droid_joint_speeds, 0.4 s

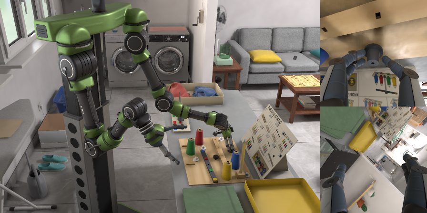R joints 6 5 138 4 -106 -76, 540 -169 1230, 62 61 -50, -20 73 65, 126, tips 0 -75 146, 12 74 147, -12 74 147. L joints 23 17 60 -44 -60 -72, 574 498 837, 34 10 -93, -28 96 0, 37, tips 0 28 146, 12 -26 147, -12 -26 147. Torso joints 763. Base. Camera 1007 -1124 1932, -45 77 -45, 87 50 0

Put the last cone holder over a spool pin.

[0.00, 0.00, 0.00, 0.00, 0.00, 0.00, 0.00, 0.000, 0.000, 0.000, 0.000, 0.000, 0.000, 0.000, 0.000, 0.000, 0.00, 0.01, -0.02, 0.00, 0.00, 0.00, 0.76, 0.000, -0.013, 0.000, 0.000, 0.015, 0.000, 0.000, 0.012, 0.000, 0.000, 0.000, 0.000, 0.000]
